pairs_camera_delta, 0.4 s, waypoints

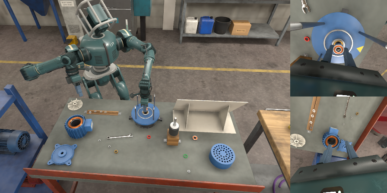R -387 -21 1112, 11 87 49, 54 36 -76, 42. L 1 81 1297, 1 72 69, 9 -69 72, 33. Base. Camera 1839, -1 -72 -69

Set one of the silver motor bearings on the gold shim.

R: position x=+1 y=+0 z=+0 rotation rx=+0.3 ry=-0.1 rz=+0.0 | L: position x=+0 y=+7 z=+7 rotation rx=+0.1 ry=+1.0 rz=+0.4 grip=-11 | base forward=+0 left=+0 turn_left=+0.0
